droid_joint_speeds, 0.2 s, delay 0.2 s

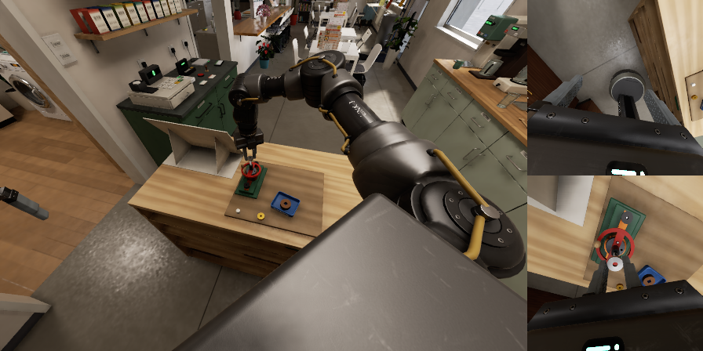R joints 97 30 -114 75 -72 11 -31, 608 -312 185, 0 0 -100, -24 -97 0, 27. L joints 119 36 -113 94 -84 23 144, 549 316 360, 0 0 -100, 0 -100 0, 110. Torso joints 869. Head -35 49. Camera 114 -43 711, 54 -37 -76, -57 -82 0

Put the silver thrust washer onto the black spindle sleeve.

[0.00, 0.00, 0.00, -0.01, 0.01, 0.00, -0.01, 1.00, 0.00, 0.00, 0.00, -0.01, 0.00, 0.00, 0.00, 0.00, 0.000, 0.00, 0.00]
